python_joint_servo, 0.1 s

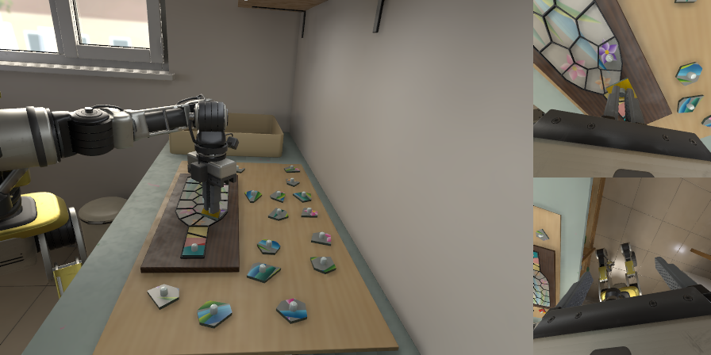R joints 155 29 -111 93 -34 103 -121, 320 -118 331, 0 0 -100, 0 -100 0, 110. L joints 80 101 -66 125 -80 100 129, 278 413 79, 0 0 -100, 97 23 0, 11. Torso joints 224. Base. Camera 848 118 431, -72 57 -39, 60 80 7
right.servo_j([2.705, 0.509, -1.931, 1.617, -0.602, 1.800, -2.103])
right.gripper.move(0.110)
left.servo_j([1.392, 1.756, -1.148, 2.186, -1.402, 1.753, 2.254])
left.gripper.move(0.011)
torso.move(0.224)
base.move(0.000, 0.000, 0.000)

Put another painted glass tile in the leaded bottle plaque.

left.servo_j([1.375, 1.704, -1.135, 2.255, -1.396, 1.738, 2.460])
left.gripper.move(0.000)
